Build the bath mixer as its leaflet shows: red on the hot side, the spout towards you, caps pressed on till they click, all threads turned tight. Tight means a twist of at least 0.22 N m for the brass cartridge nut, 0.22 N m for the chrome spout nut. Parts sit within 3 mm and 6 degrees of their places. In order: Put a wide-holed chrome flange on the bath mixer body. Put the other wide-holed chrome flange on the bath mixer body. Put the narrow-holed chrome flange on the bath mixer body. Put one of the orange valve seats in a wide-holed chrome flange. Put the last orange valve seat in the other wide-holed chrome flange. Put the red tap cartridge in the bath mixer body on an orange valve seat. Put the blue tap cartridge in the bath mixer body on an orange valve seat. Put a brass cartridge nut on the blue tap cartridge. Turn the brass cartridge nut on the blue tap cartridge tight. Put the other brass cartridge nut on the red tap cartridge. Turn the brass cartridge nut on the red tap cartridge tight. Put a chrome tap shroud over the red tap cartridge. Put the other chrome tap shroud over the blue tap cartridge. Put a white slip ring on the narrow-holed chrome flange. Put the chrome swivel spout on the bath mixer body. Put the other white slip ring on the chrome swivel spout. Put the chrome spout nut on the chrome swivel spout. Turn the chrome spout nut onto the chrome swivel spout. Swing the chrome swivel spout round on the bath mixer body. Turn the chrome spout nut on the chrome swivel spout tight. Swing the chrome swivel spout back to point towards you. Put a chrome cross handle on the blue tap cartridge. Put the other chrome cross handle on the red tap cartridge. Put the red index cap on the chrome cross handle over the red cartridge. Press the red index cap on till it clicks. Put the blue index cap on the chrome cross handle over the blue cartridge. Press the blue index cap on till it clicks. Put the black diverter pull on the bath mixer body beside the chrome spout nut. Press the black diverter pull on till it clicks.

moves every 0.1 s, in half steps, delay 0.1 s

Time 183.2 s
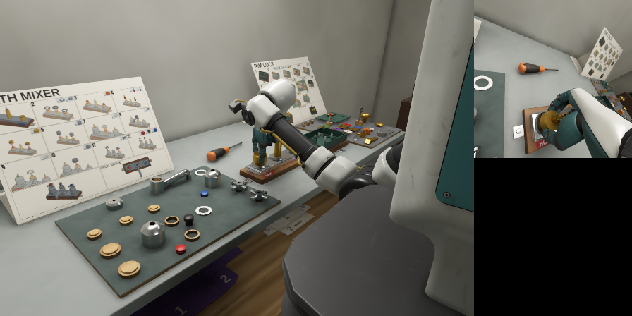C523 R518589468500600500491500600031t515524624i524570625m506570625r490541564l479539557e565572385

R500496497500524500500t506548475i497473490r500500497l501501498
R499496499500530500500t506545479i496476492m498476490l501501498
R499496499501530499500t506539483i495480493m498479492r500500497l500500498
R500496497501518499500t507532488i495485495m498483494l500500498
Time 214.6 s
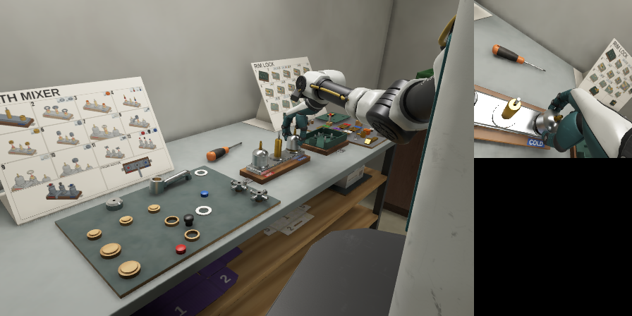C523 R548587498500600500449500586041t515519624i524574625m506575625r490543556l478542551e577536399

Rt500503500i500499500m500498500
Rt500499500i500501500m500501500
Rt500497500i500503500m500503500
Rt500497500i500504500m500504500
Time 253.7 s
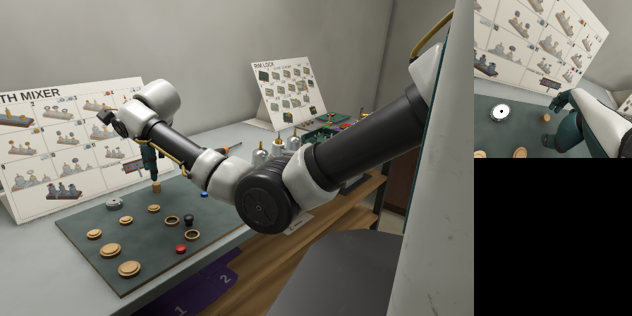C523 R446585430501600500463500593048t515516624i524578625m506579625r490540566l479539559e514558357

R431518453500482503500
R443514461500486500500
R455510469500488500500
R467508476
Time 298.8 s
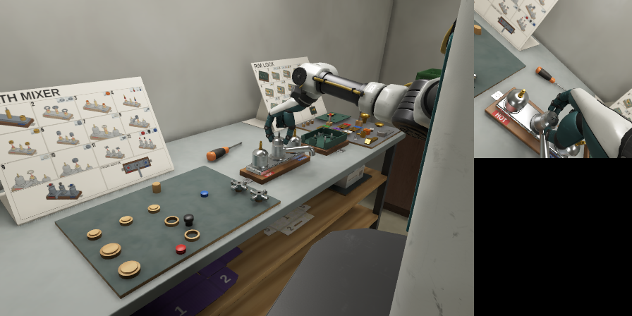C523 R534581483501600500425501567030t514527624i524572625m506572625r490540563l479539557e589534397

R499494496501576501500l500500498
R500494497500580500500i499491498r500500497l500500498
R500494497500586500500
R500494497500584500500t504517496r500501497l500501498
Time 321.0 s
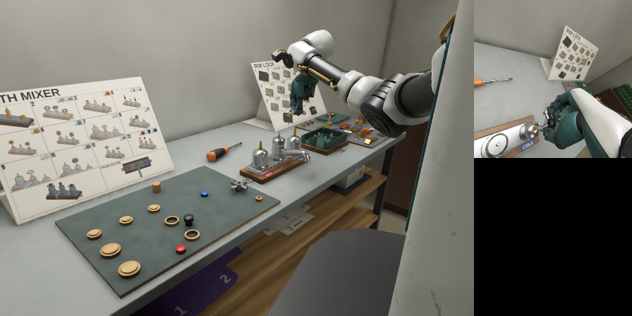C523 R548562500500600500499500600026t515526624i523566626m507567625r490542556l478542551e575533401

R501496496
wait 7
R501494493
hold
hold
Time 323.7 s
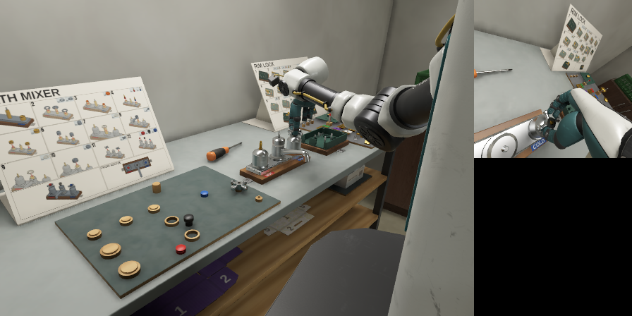C523 R548579500499600499507501600026t515526624i523567626m507567626r490542556l478542551e572539398

Rt500495500i500505500m500505500
Rt500494500i500508500m500506500r500500503l500498503
Rt500497500i500505500r500499504
R501496496m499502500r500498507l501498506
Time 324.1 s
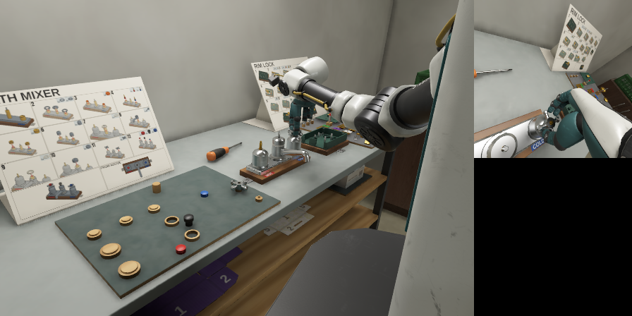C523 R549579500499600499507501600036t515521624i523572626m507572626r490542556l478542551e572539398

Rm499500500r500500504l501499503
Rr500500504
Rr500500502l500500502
Rr500500502
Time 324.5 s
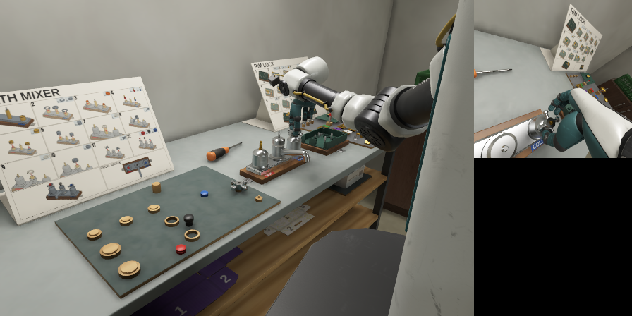C523 R549579500499600499507501600040t515520624i523574626m506574626r490541563l479540556e572539398

Rr500500502
R501492496l500500502
R501472496r500499501
R496452493t500499500i500501500m500501500r500499501
R470444479l501500501
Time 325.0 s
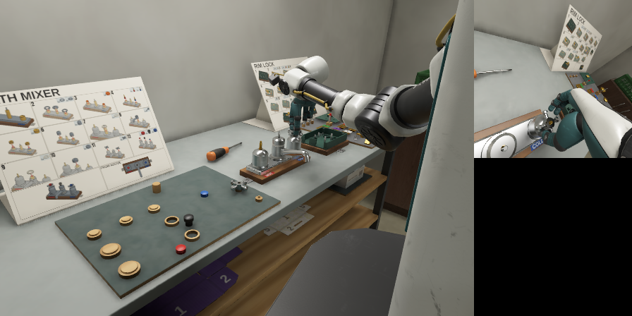C523 R549577499499600499507501600040t515520624i523574626m506574626r490541565l478539559e573538398

R443450461501498499500
R425466445501496499500
R416482437500496497500
R416494431
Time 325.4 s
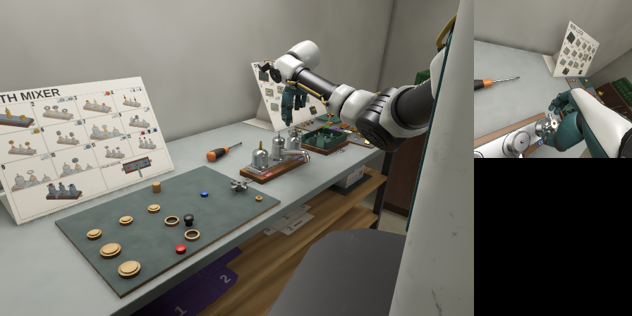C523 R538568493499600500506500600041t515519624i523575626m506575626r490540566l479539560e572540397

R421496427500496500500
R426500421
R432502415500496500500
R439506411
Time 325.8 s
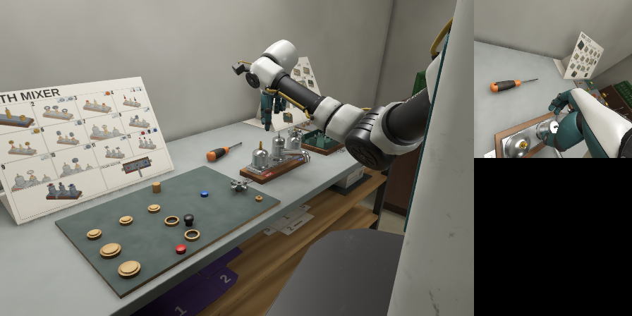C523 R521568478500600500504500600041t515519624i523575626m506575626r490540566l479539560e566548392

R446514410500496500500
R456532411
R464548417497496500500
R473556428
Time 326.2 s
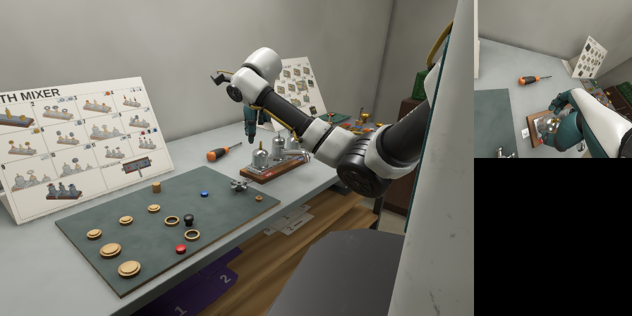C523 R510572459500600501501499600041t515519624i523575626m506575626r490540566l479539560e562559383

R477556438
R483548449500498500500
R487536459
R491526472
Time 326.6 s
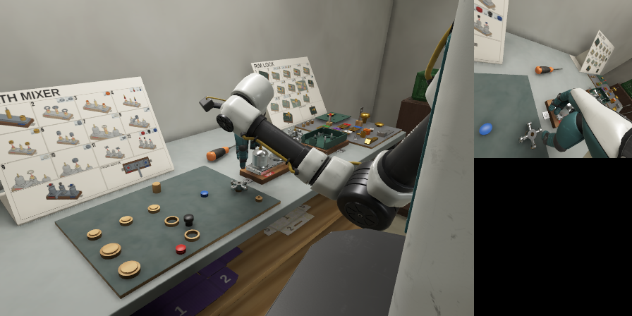C523 R505584446500600500500500600041t515519624i523575626m506575626r490540566l479539560e560568372

R494516480
hold
hold
hold
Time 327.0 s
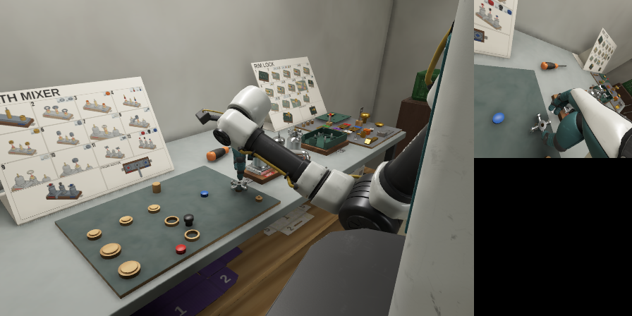C523 R503588442500600500500500600041t515519624i523575626m506575626r490540566l479539560e559571368

R500496497
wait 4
R500498500
hold
hold
hold
R497510497
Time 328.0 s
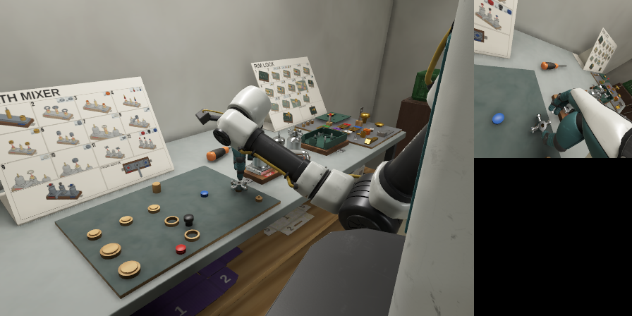C523 R503588442500600500500500600041t515519624i523575626m506575626r490540566l479539560e559570368

R496524496500498500500
R499532496
R500530497
R500524497
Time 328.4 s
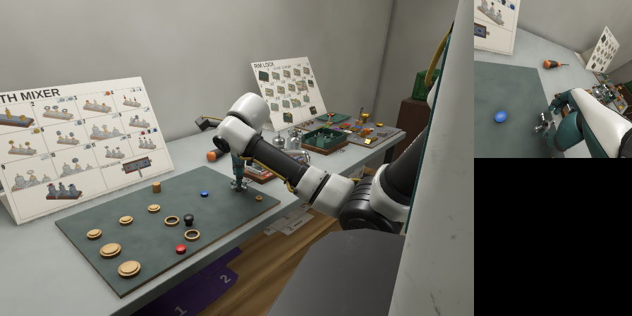C523 R503593442500600500499500600041t515519624i523575626m506575626r490540566l479539560e559571366

R500516497
hold
hold
hold
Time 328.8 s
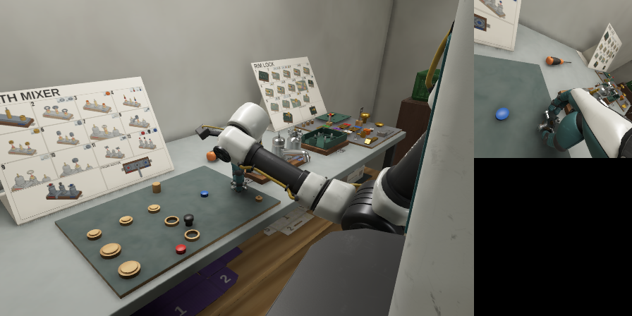C523 R503597442500600500499500600041t515519624i523575626m506575626r490540566l479539560e560572365

Rt500505500i500494500m500494500
hold
Rt500505500i500494500m500494500
Rt500504500i500494500m500494500
Rt500504500i500494500m500494500
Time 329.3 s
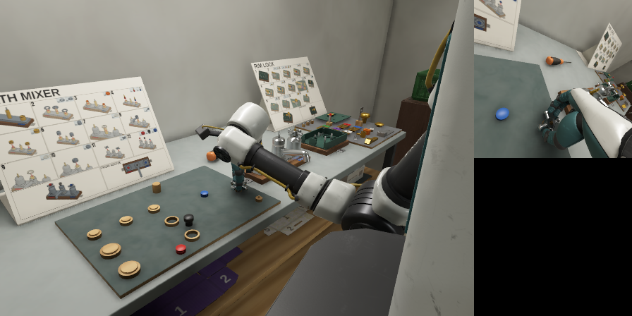C523 R503597442500600500499500600031t515523624i523570626m506569626r490540566l479539560e560572365

Rt500499500i500498500m500499500
R500498497t500504499i500497499m500498499r500500499l500500499
Rt500509498i500496498m500496498r500500497l500500497
Rt501512497i499494498m500495497
Rr500500497l501500497
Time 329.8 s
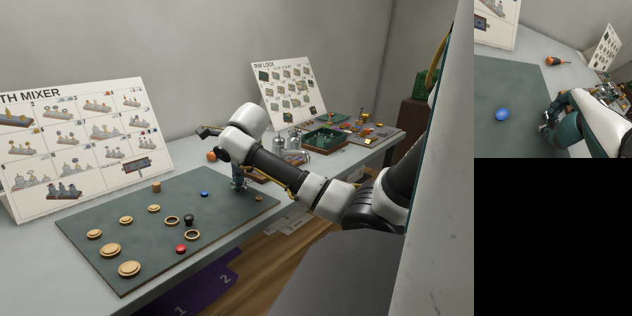C523 R503597442500600500499500600027t515525624i524567626m506567626r490540565l479539559e560572365

R500484497t501512498i499494499m499494498r500500497l501501498
R501464499t501511498r500500497l501501498
R507440510r500500497l500500498
R517424528r500500497l500500498
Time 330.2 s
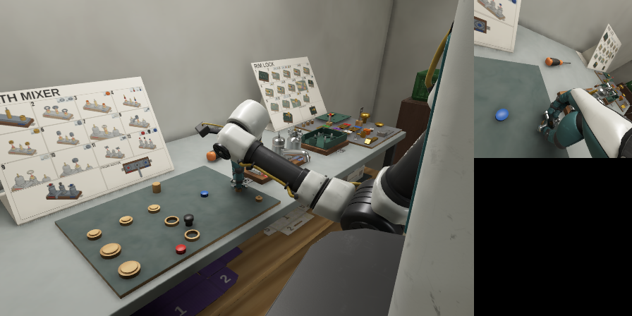C523 R503595442500600500499500600026t515526624i523566625m506566625r490540561l479540555e560572366

R527418544
R534418554r500501497l500501498
R537420559
R538422561
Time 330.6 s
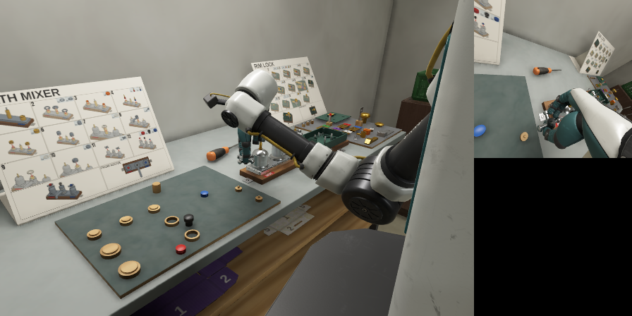C523 R508579451500600500499500600026t515526624i523566626m506566625r490540558l479540553e563564378

R535426555r499501499l500501499
R533432549501502501500
R528446542
R523462537r500502499l500500499
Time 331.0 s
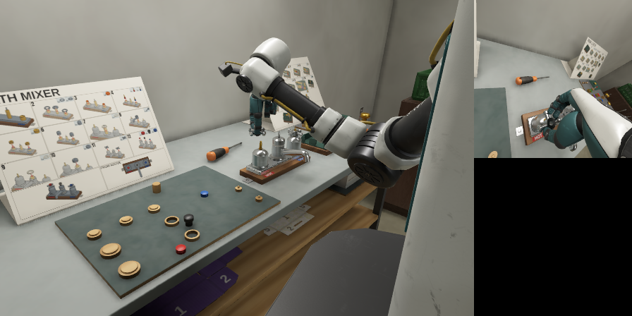C523 R515564463500600500499500600026t515526624i523566626m506566625r490541557l478542552e568552389

R516482524501500499500
R507502510
R503508500
hold
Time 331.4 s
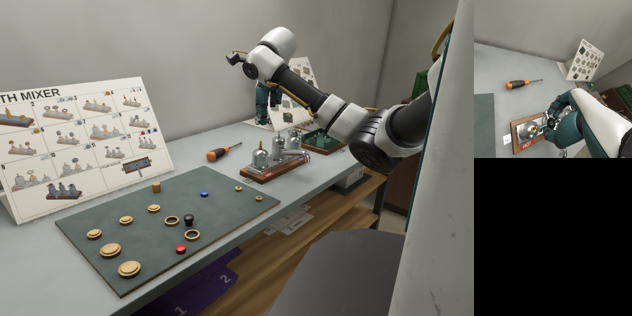C523 R519561470500600500499500600026t515526624i523566626m506566625r490543556l478542551e569548392

hold
hold
R500496497
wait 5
R499516496499502501500
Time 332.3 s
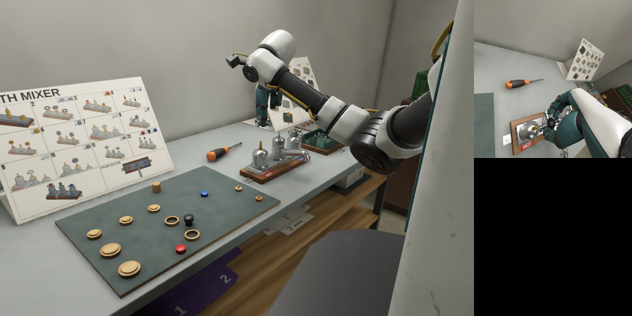C523 R519562469500600500500500600026t515526624i523566626m506566625r490543556l478542551e569549392

R497538497
R497546497497504500500
R499540499
R500528497500502500500
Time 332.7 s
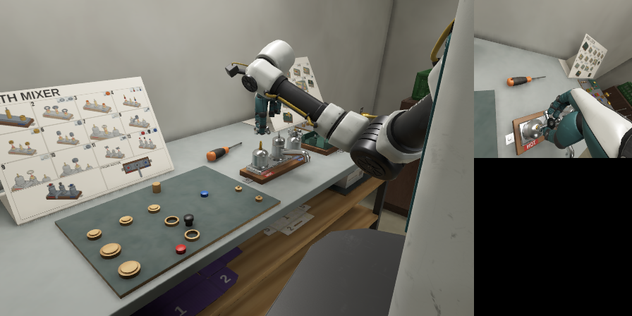C523 R518569469500600499501501600026t515526624i523566626m506566625r490543556l478542551e569551390

R501520496
R500516497t500512497m500495499
R500516497
R500518497
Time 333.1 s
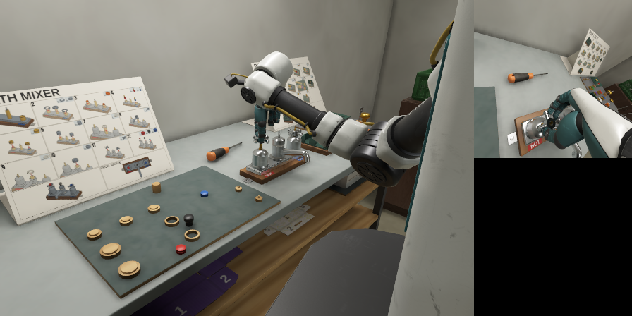C523 R518575469500600498502502600026t515526624i523566626m506566625r490543556l478542551e569553388

R500518497
R501512496
Rt501508498i500496499m499496498
Rt500503500i500499500m500498500
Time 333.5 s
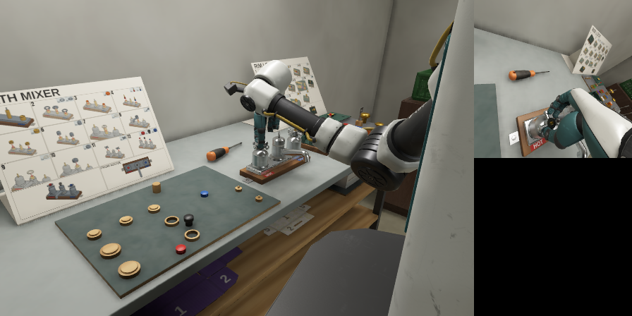C523 R518579469500600498502502600025t515526624i523566626m507567626r490543556l478542551e569555387

Rt500499500i500501500m500501500
Rt500497500i500503500m500503500
Rt500495500i500505500m500505500
Rt500493500i500507500m500508500r500498504l500498504
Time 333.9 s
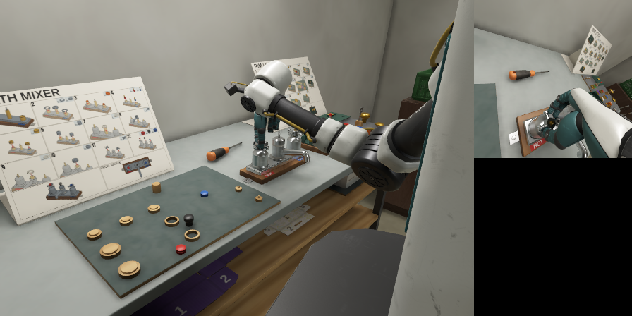C523 R518579469500600499502501600029t515524624i523568626m507568626r490543556l478542551e569555387

Rt500497500m500505500l500499503
Ri500502500r500498507l501498506
Rm500499500r500500504l501500503
Rr500500504l500500503
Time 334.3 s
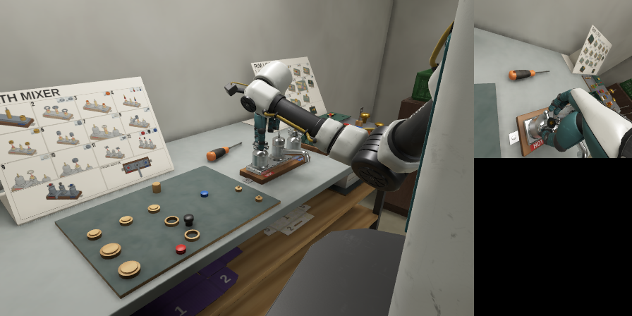C523 R518579469500600498502502600040t515519624i523574626m507575626r490541560l478540554e569555387

Ri501500500r500500502l500500502
Rr500500502
Rr500500502
R500492497m500500499l501500501
R500470497r500499501
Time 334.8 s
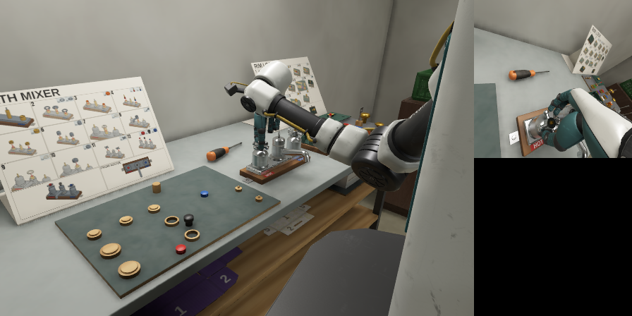C523 R518579469500600498502502600039t515520624i524574626m507574626r490541565l478540558e569555387

R497450492t500505500i500495500m500495500l501500501
R483452460500498500500t500504500i499497500m500497500
R466470427500496500500t500504500i500496500m500496500
R455490404503496500500t500504499i500497499
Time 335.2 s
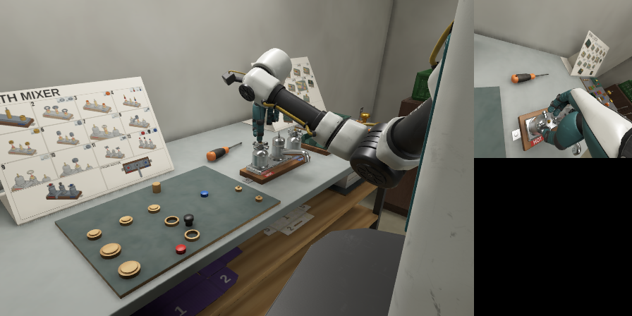C523 R516571464500600499501501600032t515523624i524571626m507570625r490540566l479539559e569554388

R450506397503494500500t500499500i500498500m500499500
R449516395501484499500t500501500
R450520397499474499500
R452520398499466499500t500501500
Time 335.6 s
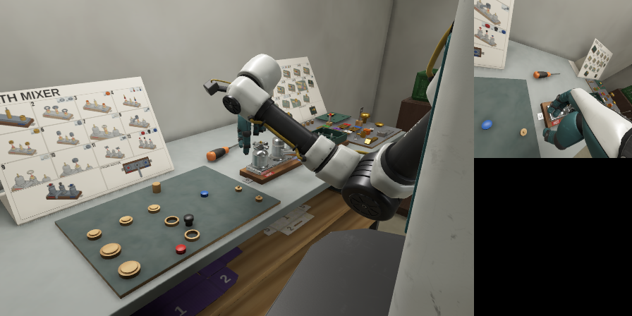C523 R505573443500600501492499600029t515524624i524569626m507569625r490540566l479539559e563564377

R452522398500462500500
R457520410500462500500
R462516422499462501500
R467512434499462501500
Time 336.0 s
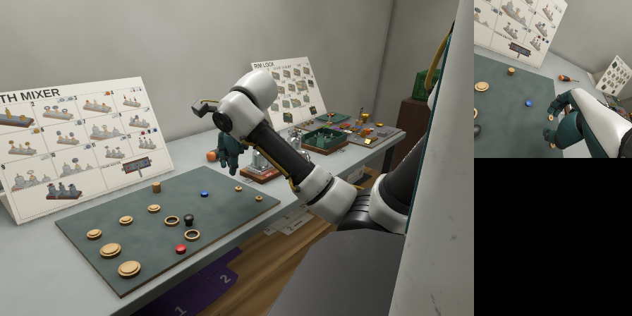C523 R497578425500600501469499595029t515525624i524569626m507569625r490540566l479539559e557574361

R470512439500460500500
R473512442500460500500
R473512442500460500500
R472512441499460501500
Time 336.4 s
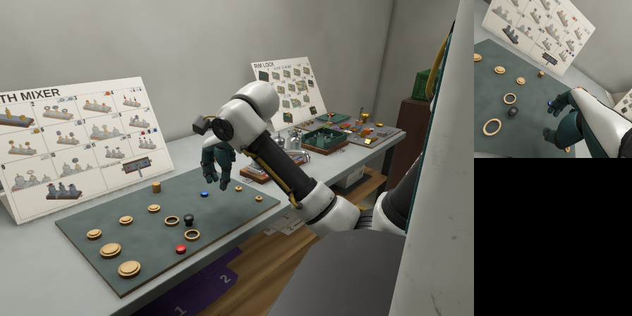C523 R489581411500600501440500580029t515525624i524568626m507569625r490540566l479539559e555578351

R472512443499462501500
R476512448500462500500
R479510453500460500500
R480508458500460500500
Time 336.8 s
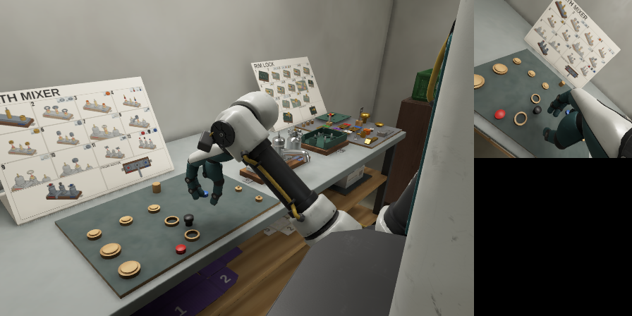C523 R484584399500600501420500560029t515525624i524569626m507569625r490540566l479539559e553580343

R480508460500462500500
R480510460499460499500
R482510459499460499500
R482508459499462501500
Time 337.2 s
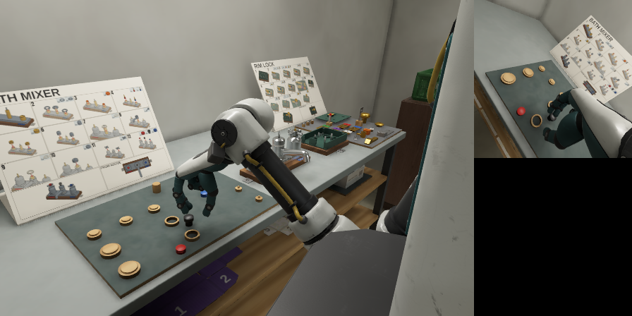C523 R480587391501600500406500534029t515525624i524569626m507569625r490540566l479539559e552580340

R480508458499462501500
R482508462500462500500
R483508466500466500500
R484506470500472500500
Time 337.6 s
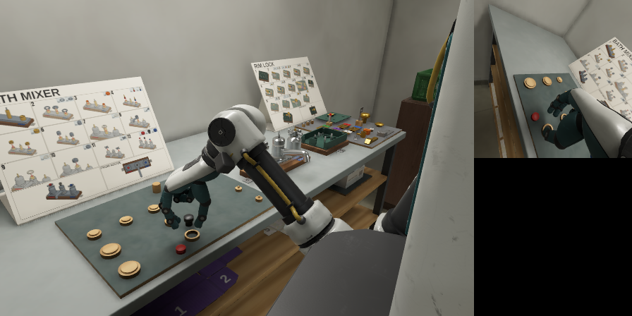C523 R476589383500600500400500507029t515525624i524569626m507569625r490540566l479539559e550580338

R489504475500478500500
R493502482500484500500
R497500489500490500500
R499498493
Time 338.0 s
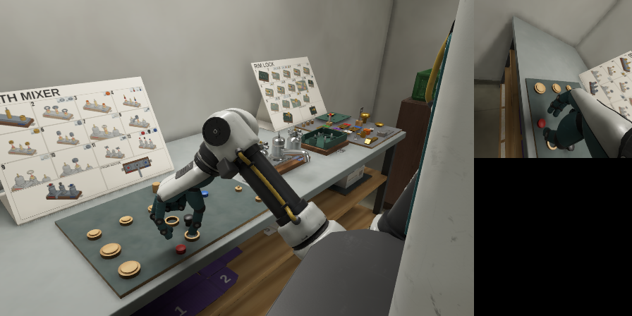C523 R474591379500600500400500492029t515525624i524569626m507569625r490540566l479539559e547580336

R499498496
hold
hold
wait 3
R501512499
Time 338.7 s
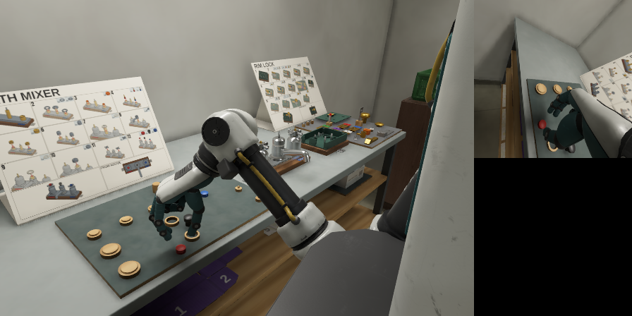C523 R473591379500600500400500491029t515525624i524569626m507569625r490540566l479539559e547580336

R501526499
R501532499
R500530500
R499524499
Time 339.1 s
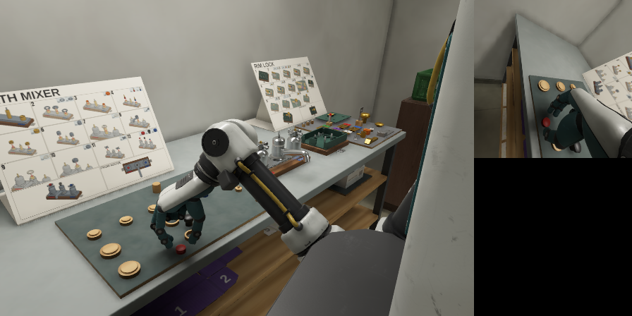C523 R474596379500600500400500491029t515525624i524569626m507569625r490540566l479539559e549581335

R500516497
R500506497
hold
Rt500504500i500494500m500495500
hold
